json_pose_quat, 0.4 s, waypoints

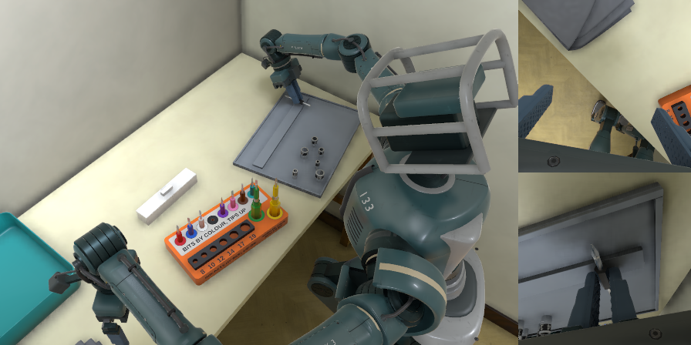R 392 -566 36, -48 13 -87, -25 -97 0, 13. L 490 351 251, 0 0 -100, 26 -97 0, 110. Base. Camera 161 638 1060, 19 -63 -76, -96 -29 1
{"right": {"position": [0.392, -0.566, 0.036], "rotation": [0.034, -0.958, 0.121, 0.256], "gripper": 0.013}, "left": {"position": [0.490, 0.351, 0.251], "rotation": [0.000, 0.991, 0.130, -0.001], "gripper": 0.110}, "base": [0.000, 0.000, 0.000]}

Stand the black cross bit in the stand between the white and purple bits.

{"right": {"position": [0.461, -0.474, 0.116], "rotation": [0.018, -0.982, 0.142, 0.123], "gripper": 0.001}}
